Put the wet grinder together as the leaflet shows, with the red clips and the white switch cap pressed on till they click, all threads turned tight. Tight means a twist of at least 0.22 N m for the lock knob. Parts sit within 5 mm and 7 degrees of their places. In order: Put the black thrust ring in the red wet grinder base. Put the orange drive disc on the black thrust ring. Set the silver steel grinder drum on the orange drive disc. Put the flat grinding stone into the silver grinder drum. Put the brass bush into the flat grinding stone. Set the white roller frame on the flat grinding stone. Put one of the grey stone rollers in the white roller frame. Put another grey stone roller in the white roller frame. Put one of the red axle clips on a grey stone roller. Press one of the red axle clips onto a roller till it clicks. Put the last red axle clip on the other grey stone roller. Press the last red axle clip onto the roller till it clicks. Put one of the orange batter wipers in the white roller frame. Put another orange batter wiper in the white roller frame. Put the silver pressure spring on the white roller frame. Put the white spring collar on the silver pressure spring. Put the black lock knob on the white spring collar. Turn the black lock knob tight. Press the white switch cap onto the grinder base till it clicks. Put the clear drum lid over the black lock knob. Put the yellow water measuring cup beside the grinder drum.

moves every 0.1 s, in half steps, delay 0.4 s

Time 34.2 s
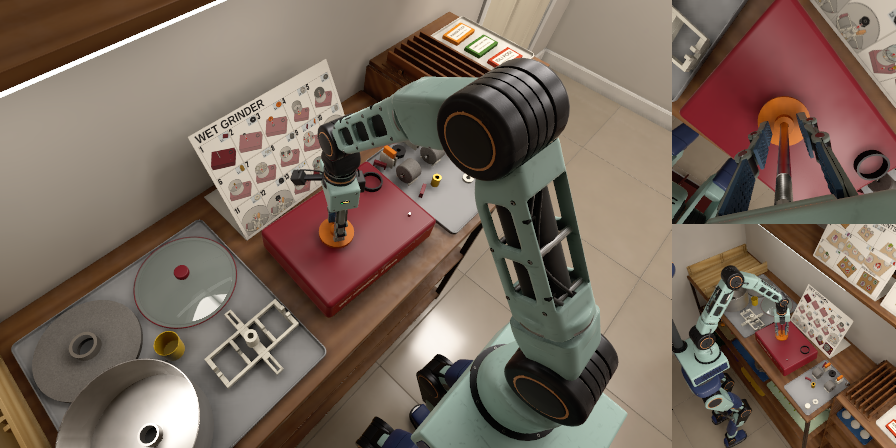C557 R511700376500600500476500597042e546571322

R503400496
R510422489
R524456475
R538484461
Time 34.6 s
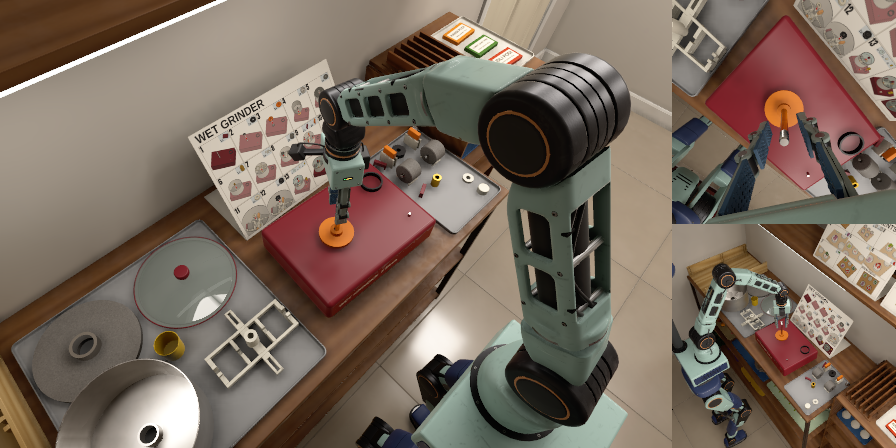C557 R511680376500600501476499597042e552565315

R543518455
R540544459
R533578466
R524600473
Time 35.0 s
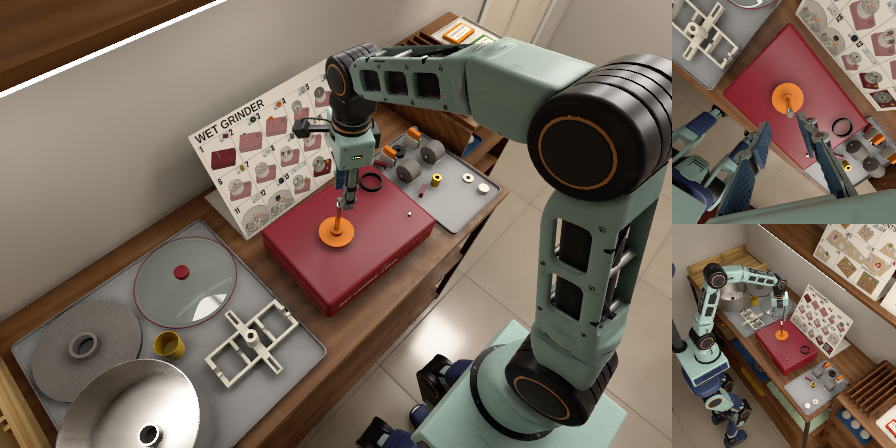C557 R515666372500600501476499597042e560559308

R521606477e464518527
R521598479
R516570484
R510544489
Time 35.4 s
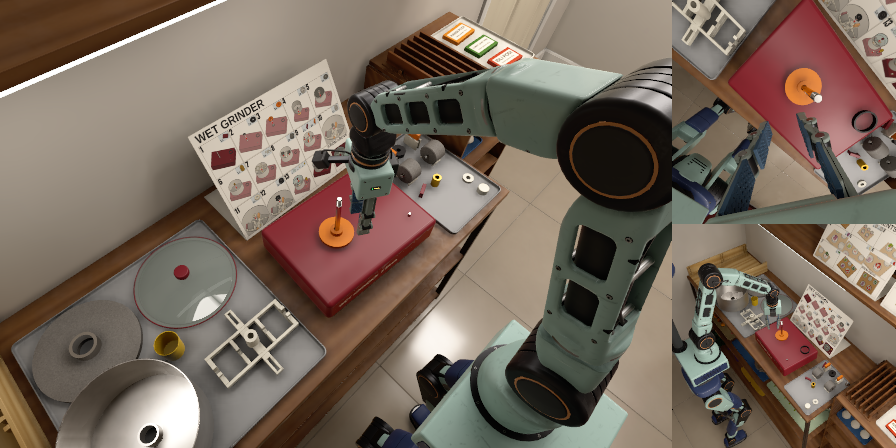C557 R523678364500600500476500597042e564557304

R505520497
hold
hold
hold
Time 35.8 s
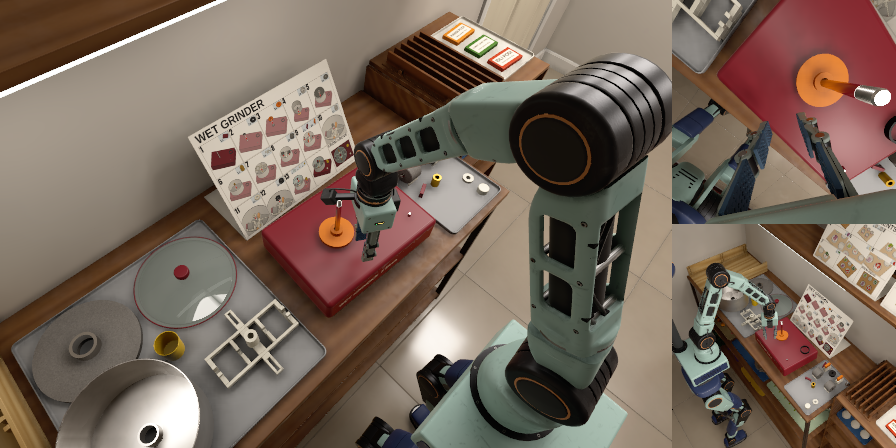C557 R527697360500600500476500597042e557561310

B500502500
B500506500
B500512500
B500518500
B500524500
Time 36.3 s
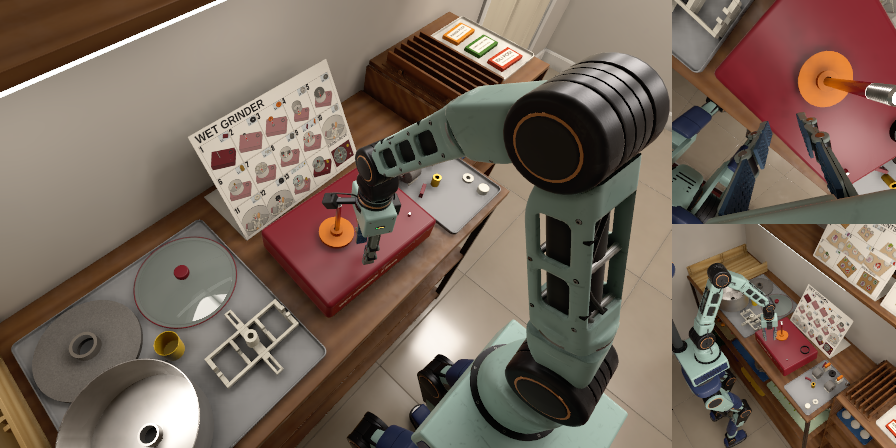C557 R527698360500600500476500597042e556561311

B500528500
B499532500
B499534501
B500535501
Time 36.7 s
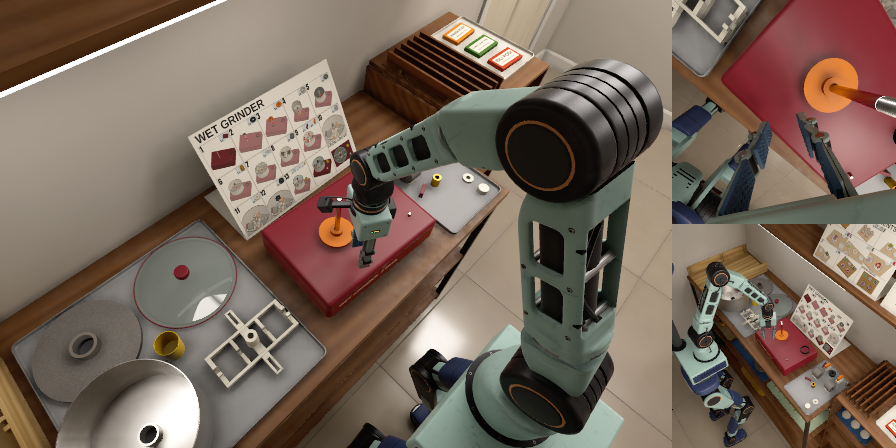C557 R524698357500600500476500597042e553561308

B501535501
B500534500
B500532500
B500528500
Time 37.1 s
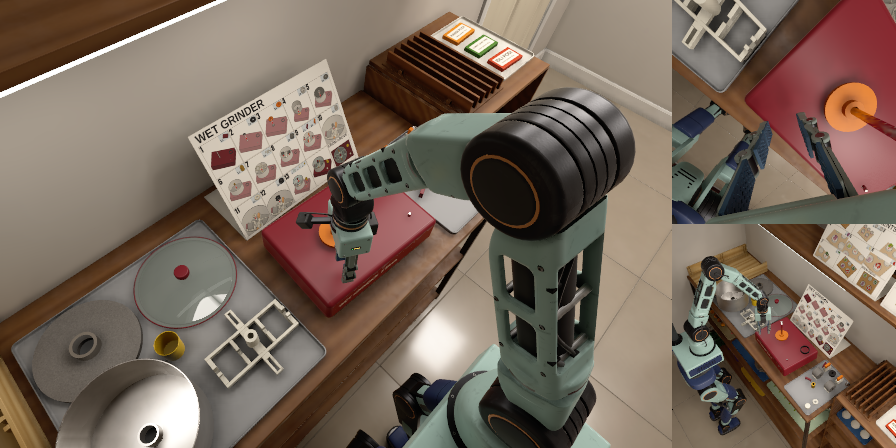C557 R514698347500600500476500597042e544561298

B500524500
B500519500
B500513500
B500507500
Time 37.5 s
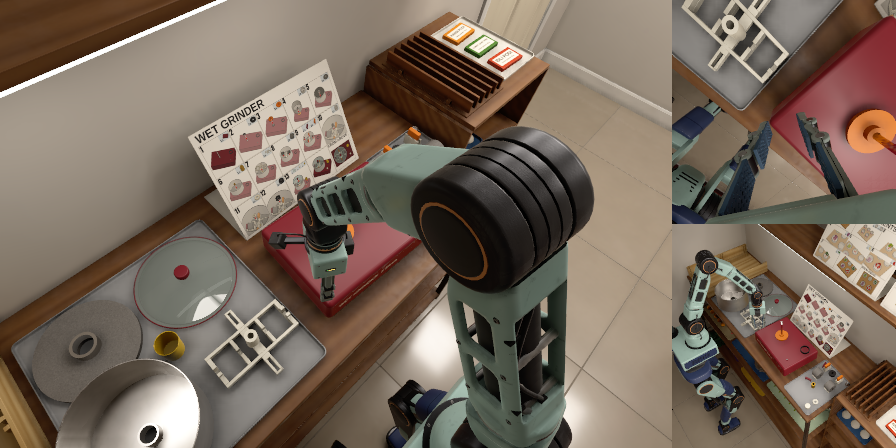C557 R503698337500600500476500597042e533561288

hold
hold
hold
hold
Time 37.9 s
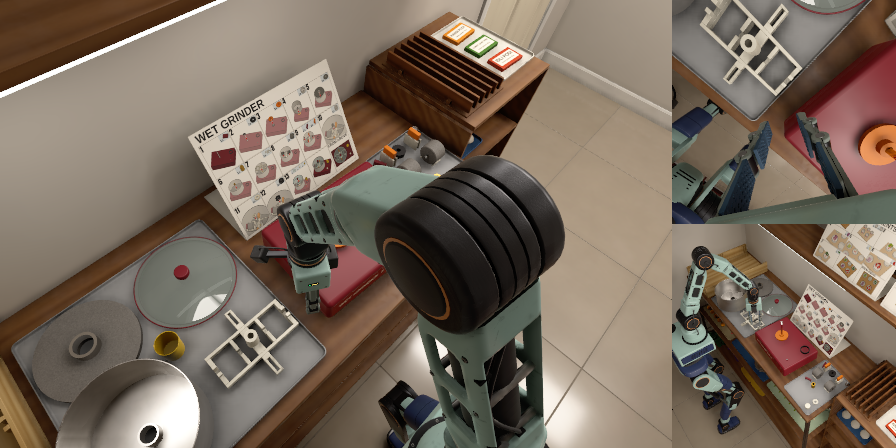C557 R497698331500600500476500597042e527561282

hold
R496490497
R487480490500500500503
R465480473
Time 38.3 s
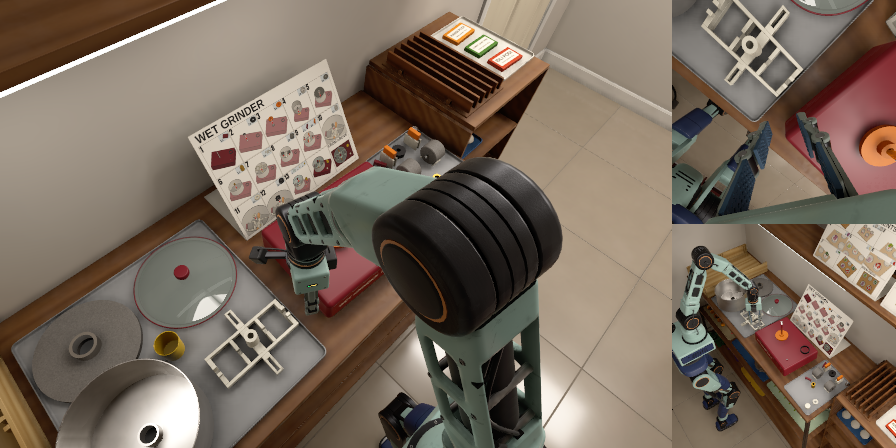C557 R497698331500600500476500597042e526561282

R441488457500500500504
R421494443
R409496431500498500503
R403494426
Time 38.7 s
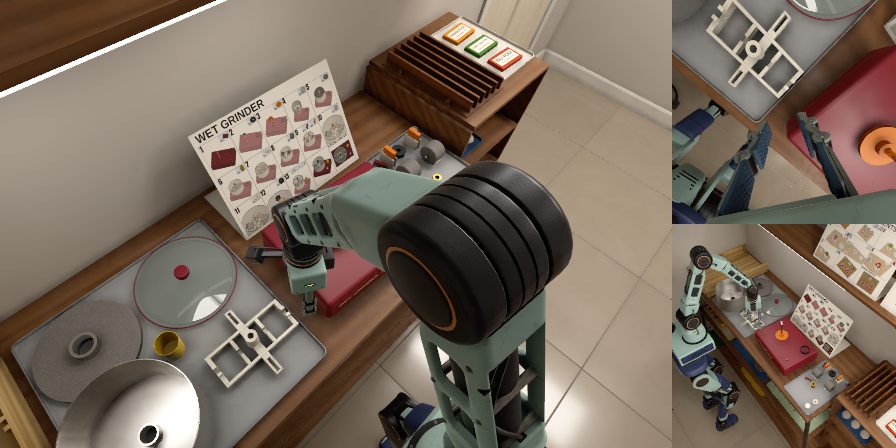C557 R495695329500600500476500597045e527561280

R401494428500498500503
R399494425
R401494426498498500503
R401494426
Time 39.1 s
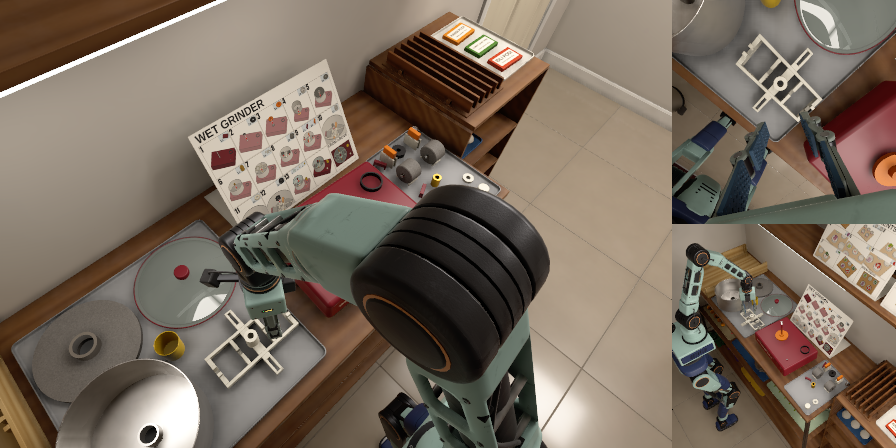C557 R477694316500600501475499597051e523561275

R403500430500498502503
R403512428e445530472
R409528431500498502500e437538473
R412552435
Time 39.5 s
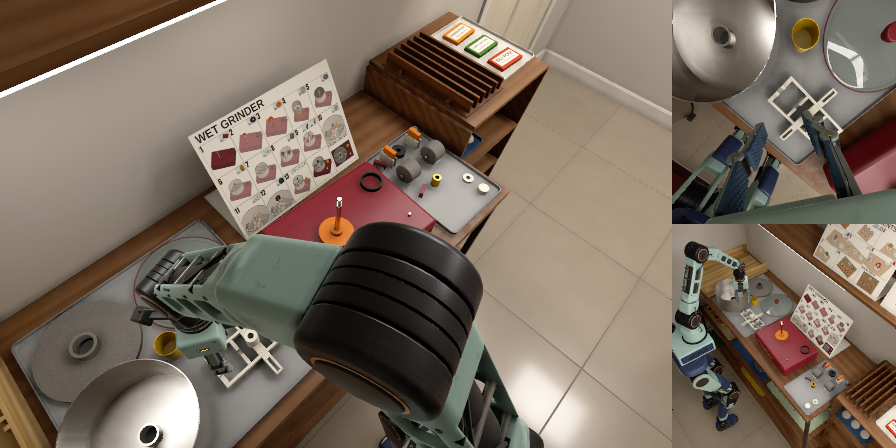C557 R456692300501600500474500597057e514563270

R423570445500498502500
R436582453
R447580460
R465560475
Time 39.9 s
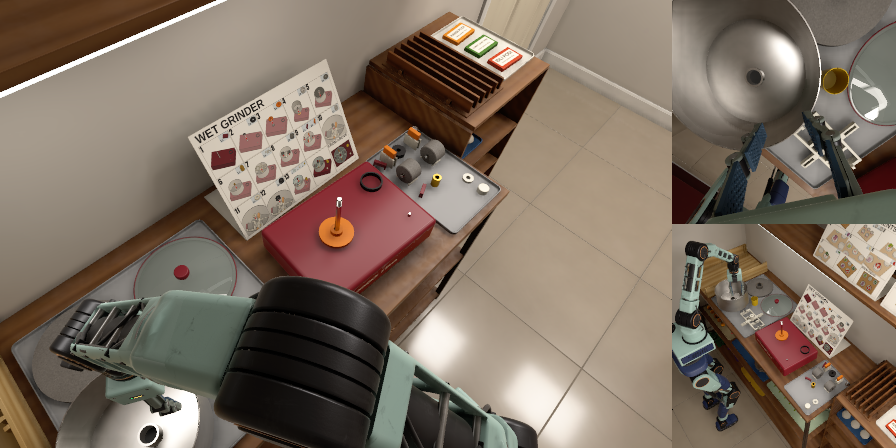C557 R435696284501600501473500596060e502570264

R478538487
R491516495
R498506498
hold
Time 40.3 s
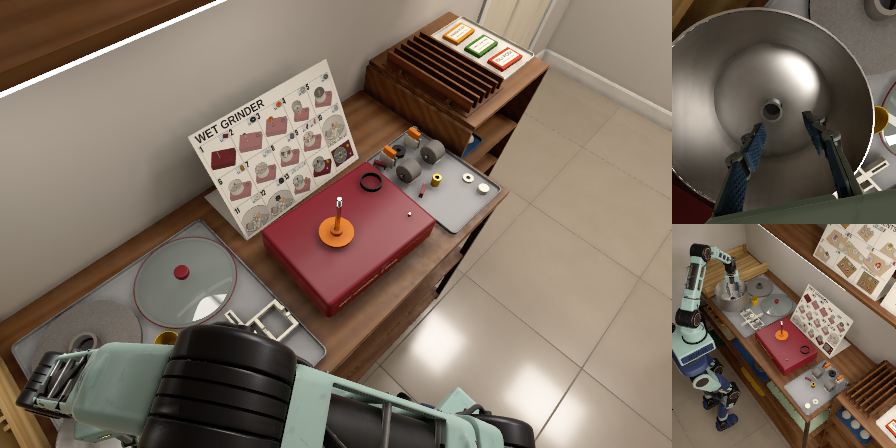C557 R422713274501600500472500596060e487583261

hold
hold
R503506490
R507516481
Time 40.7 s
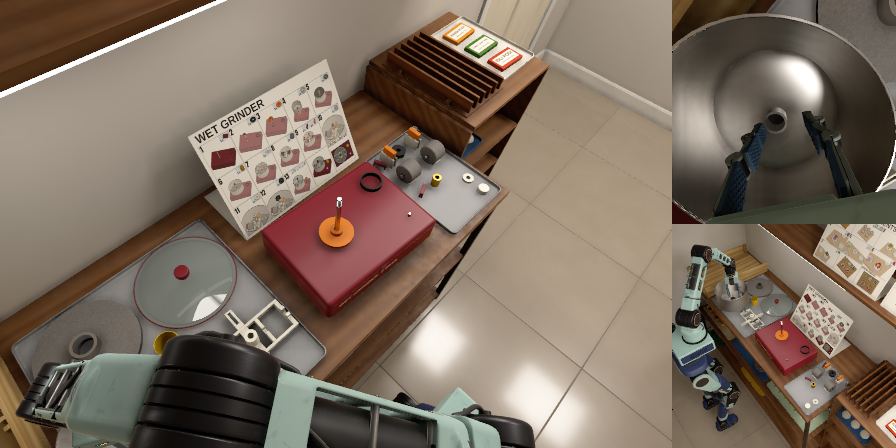C557 R420716273500600500472500596060e483587260

R506532483
R505542491
R503540496
R500530498
R500516500
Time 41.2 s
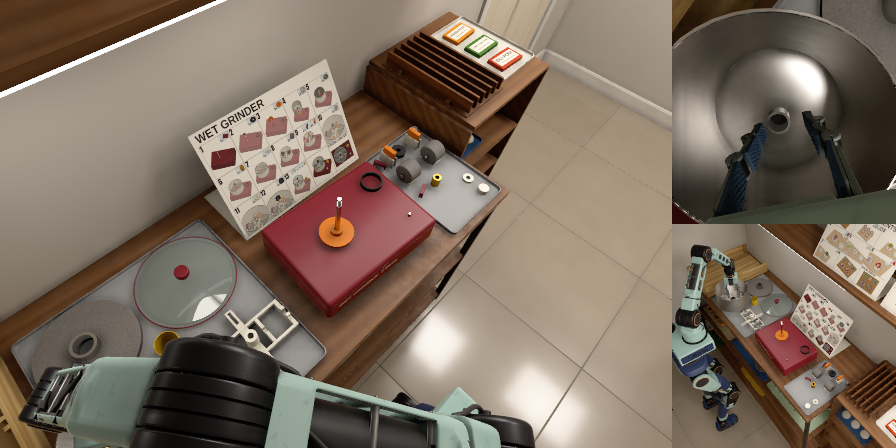C557 R421718271500600500472500596060e483587260

hold
hold
R500500500500500500468
hold
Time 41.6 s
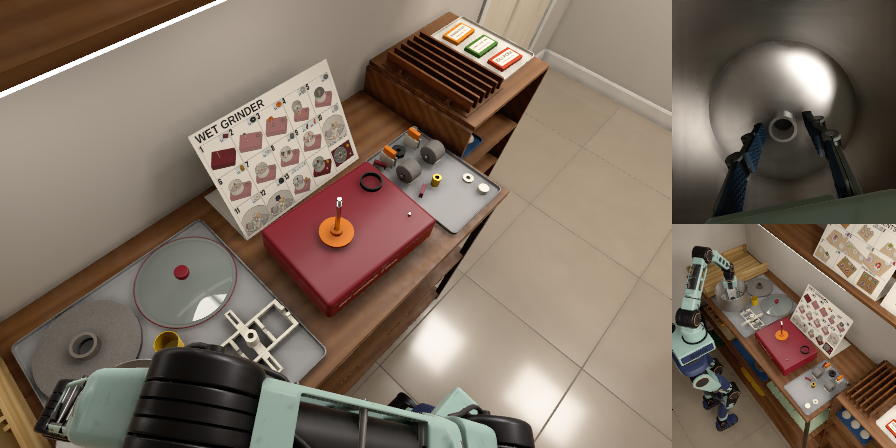C557 R421726270500600500472500596060e480592259

hold
hold
hold
hold
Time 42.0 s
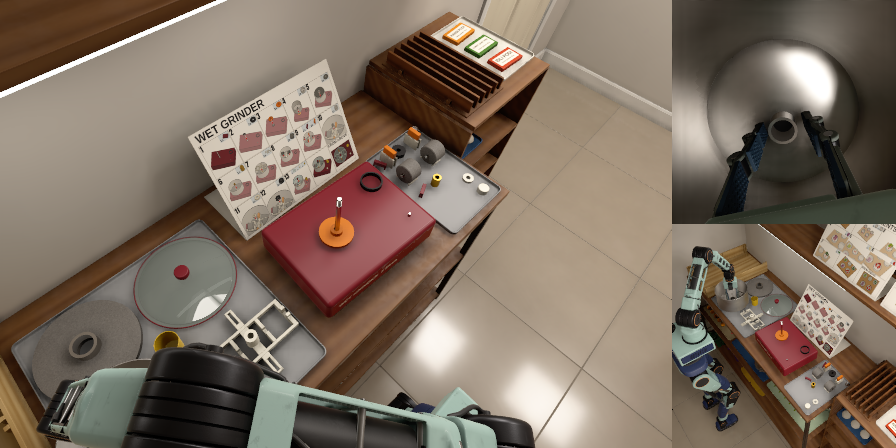C557 R421726270500600500472500596052e480592260

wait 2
R500488500
R500472500
R498444500
R502422502
R510412514
